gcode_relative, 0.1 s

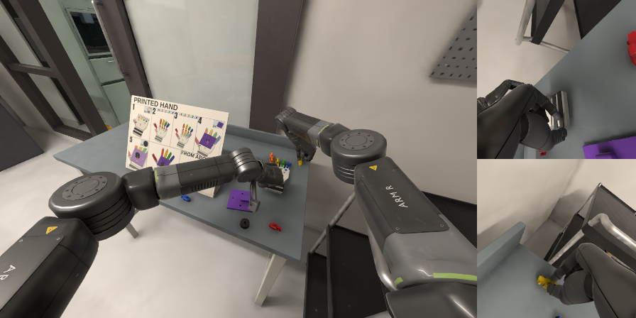R 629 -453 26, 11 -6 -99, -52 -85 0, 0, tips 15 38 125, 16 55 127, 6 44 74, -10 40 66, -21 39 60. L 508 -233 26, 48 -7 -87, 12 99 -1, 6, tips 15 -32 125, 15 -62 126, 6 -44 74, -10 -40 66, -21 -40 60. Base. Head -14 32. Camera 142 -23 471, 76 -20 -62, -24 -97 3

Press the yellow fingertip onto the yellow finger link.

T1 G91 G1 X0.1 Y0.0 Z1.1
T1 M100 (thumb) 0.0 2.6 -0.8
T1 M100 (index) 0.2 -2.5 -0.9
T1 M100 (middle) 0.1 0.7 -2.1
T1 M100 (ring) 0.0 0.0 -1.0
T1 M100 (little) 0.0 0.0 -1.0
T2 G91 G1 X0.0 Y0.0 Z0.0 A0.0 B0.0 C0.0 S6.3
